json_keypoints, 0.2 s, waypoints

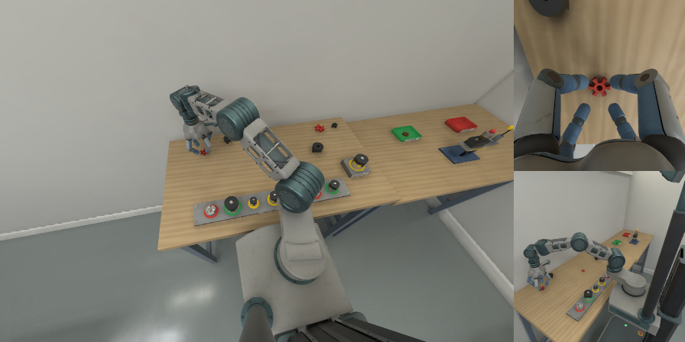R 629 292 45, 0 0 -100, -67 74 0, 51, tips 0 -35 157, 35 0 157, 0 35 157, -35 0 157. Base. Head -12 56. Camera 9 148 686, 54 -12 -83, -21 -98 0
{"arm": {"points": [629.7, 291.7, 165.3, 653.1, 265.5, 45.3, 605.7, 317.8, 45.4], "thumb": [0.0, -35.0, 157.3], "index": [35.0, 0.0, 157.4], "middle": [0.0, 34.6, 157.4], "ring": [-34.9, 0.0, 157.2]}, "base": [0.0, 0.0, 0.000], "head": [-0.215, 0.979]}

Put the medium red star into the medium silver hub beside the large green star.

{"arm": {"points": [629.6, 291.7, 147.3, 653.4, 265.7, 27.3, 605.9, 318.1, 27.4], "thumb": [0.0, -34.1, 157.3], "index": [34.9, 0.0, 157.4], "middle": [0.0, 34.5, 157.5], "ring": [-34.7, 0.0, 157.2]}, "head": [-0.212, 0.976]}
